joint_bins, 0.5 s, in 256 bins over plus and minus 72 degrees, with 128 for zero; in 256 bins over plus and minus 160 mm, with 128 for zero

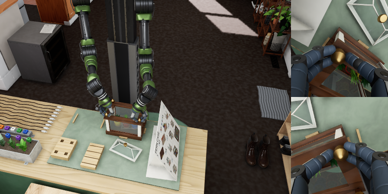R joints -26 30 65 30 -69 128, 606 95 1030, -1 -2 -100, -27 -96 2, 17, tips 0 -17 145, 12 16 146, -12 17 147. L joints 18 20 80 38 -89 107, 605 318 1031, -1 1 -100, 53 -85 -1, 16, tips 0 17 144, 12 -15 145, -12 -17 146. Torso joints 825. Base. Camera 1686 591 2301, -71 -15 -69, -22 97 1

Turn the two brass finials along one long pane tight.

128 128 129 127 129 131 45 128 118 131 128 136 130 128 137 131 128 128 127 129 127 126 42 128 143 134 128 116 132 128 114 133 128 128 128 128
